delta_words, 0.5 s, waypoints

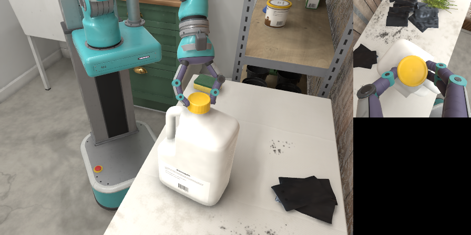R 45 340 446, 7 81 -58, -99 0 -12, 39, tips 0 -27 122, 10 27 123, -10 26 122. Camera 606, 0 66 75, 100 0 0

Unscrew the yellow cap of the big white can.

R down 9 near 2 tipaway 1 close 14t500529488i500476493m500477493
